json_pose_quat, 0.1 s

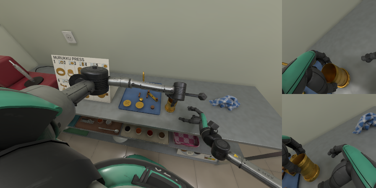R 454 -94 54, 36 79 -49, 91 -42 0, 83, tips 15 -2 125, 24 96 125, 6 96 125, -10 40 66, -21 39 60. L 494 -1 85, 0 0 -100, -99 -15 0, 49, tips 14 -14 124, 24 -78 125, 6 -78 125, -10 -41 57, -22 -40 52. Base. Head 23 46. Camera 99 32 560, 60 27 -76, 39 -92 -2
{"right": {"position": [0.454, -0.094, 0.054], "rotation": [0.273, -0.725, -0.466, -0.426], "gripper": 0.083, "thumb": [0.015, -0.002, 0.125], "index": [0.024, 0.096, 0.125], "middle": [0.006, 0.096, 0.125], "ring": [-0.010, 0.040, 0.066], "little": [-0.021, 0.039, 0.060]}, "left": {"position": [0.494, -0.001, 0.085], "rotation": [0.000, 0.759, -0.651, -0.001], "gripper": 0.049, "thumb": [0.014, -0.014, 0.124], "index": [0.024, -0.078, 0.125], "middle": [0.006, -0.078, 0.125], "ring": [-0.010, -0.041, 0.057], "little": [-0.022, -0.040, 0.052]}, "base": [0.000, 0.000, 0.000], "head": [0.401, 0.800]}

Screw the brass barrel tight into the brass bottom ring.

{"right": {"position": [0.456, -0.094, 0.053], "rotation": [0.274, -0.726, -0.466, -0.426], "index": [0.023, 0.096, 0.125], "middle": [0.006, 0.097, 0.125], "ring": [-0.010, 0.040, 0.065]}, "left": {"position": [0.495, -0.001, 0.078], "rotation": [0.000, 0.568, -0.823, -0.001], "gripper": 0.035, "thumb": [0.017, -0.044, 0.118], "index": [0.022, -0.064, 0.122], "middle": [0.006, -0.064, 0.121], "little": [-0.021, -0.041, 0.051]}}
